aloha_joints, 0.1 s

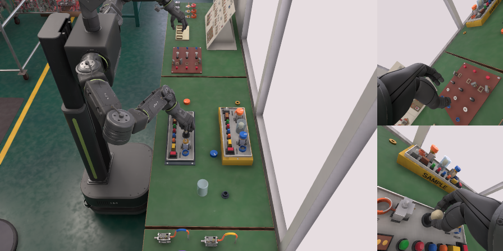R joints 93 66 -113 134 37 -77 99, 442 -248 58, 1 0 -100, 94 -33 1, 18, tips 12 23 105, 20 53 106, 5 54 105, -8 34 53, -18 33 49. L joints 125 102 -111 131 84 -69 17, 393 359 191, 0 0 -100, -97 26 0, 36, tips 13 -15 105, 20 -64 106, 6 -64 105, -9 -34 55, -18 -33 50. Torso joints 721. Base. Camera 451 -1184 1090, 0 68 -74, 100 1 1
[2.188, 1.781, -1.935, 2.292, 1.460, -1.211, 0.290, 0.45, 0.013, -0.015, 0.105, 0.020, -0.064, 0.106, 0.006, -0.064, 0.105, -0.009, -0.034, 0.055, -0.018, -0.033, 0.050, 1.617, 1.157, -1.967, 2.343, 0.653, -1.346, 1.724, 0.23, 0.012, 0.023, 0.105, 0.020, 0.053, 0.106, 0.005, 0.054, 0.105, -0.008, 0.034, 0.053, -0.018, 0.033, 0.049, 0.721, 0.000, 0.000, 0.000]

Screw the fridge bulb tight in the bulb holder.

[2.188, 1.781, -1.936, 2.292, 1.460, -1.210, 0.290, 0.45, 0.012, -0.014, 0.105, 0.020, -0.064, 0.106, 0.006, -0.064, 0.105, -0.009, -0.034, 0.055, -0.018, -0.033, 0.050, 1.617, 1.157, -1.968, 2.340, 0.655, -1.345, 1.717, 0.04, 0.012, 0.026, 0.104, 0.020, 0.051, 0.105, 0.005, 0.053, 0.105, -0.008, 0.034, 0.054, -0.018, 0.033, 0.049, 0.721, 0.000, 0.000, 0.000]
